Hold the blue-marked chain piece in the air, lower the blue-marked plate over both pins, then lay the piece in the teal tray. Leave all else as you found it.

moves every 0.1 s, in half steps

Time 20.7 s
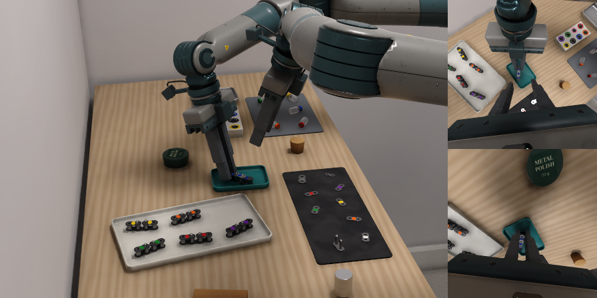C528 R495702600522597487553499585014e545627663 L512676594471594518537494593049e542598499

L501498499
hold
hold
R503500500500500500510
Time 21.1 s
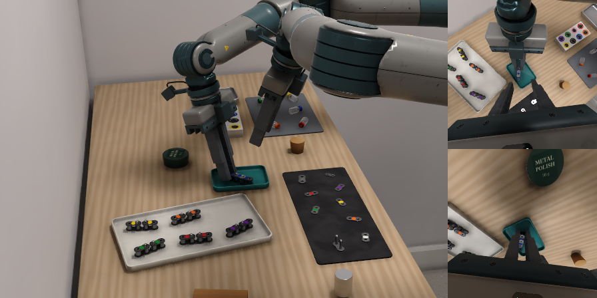C528 R495702600522597487553499585014e545627663 L512676594471594518537494593049e542598499

R503500500500500500507
hold
hold
R501494499
R501488499
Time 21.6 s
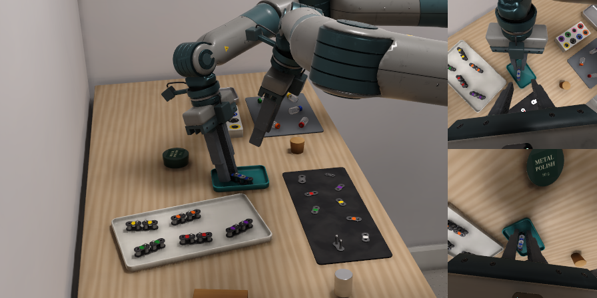C528 R495703600523597487553499585021e545627663 L511676594471594518537494593049e542598499

R501470499
R503446500
R503426500500500500529
R504414498
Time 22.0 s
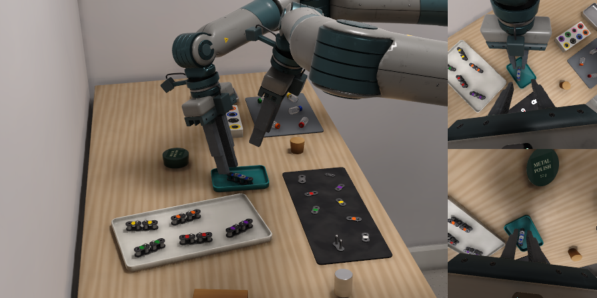C528 R495696600522597487553499585039e545624664 L511676594471594518537494593049e542598499

R503420497
R504440498
R503464500
R503482500
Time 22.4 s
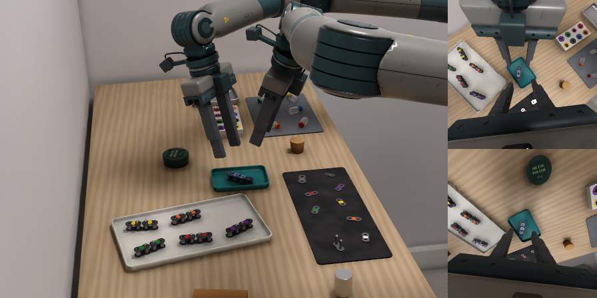C528 R495686600522597487553499585050e545618664 L512675594471594518537494593049e542598499

hold
hold
hold
hold
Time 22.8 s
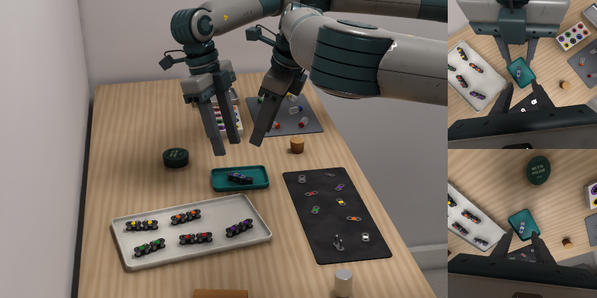C528 R495685600523597487553499585050e545618664 L511676594471594518537494593049e542598499

hold
hold
hold
hold
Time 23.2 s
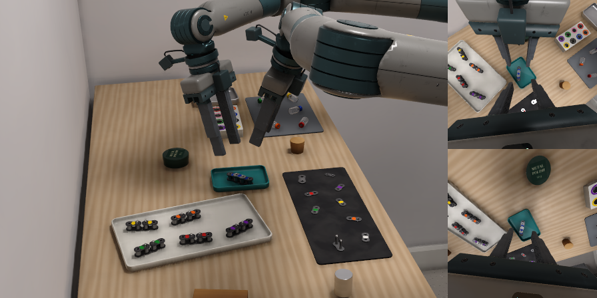C528 R495685600523597487553499585050e545618664 L511676594471594518537494593049e542598499

hold
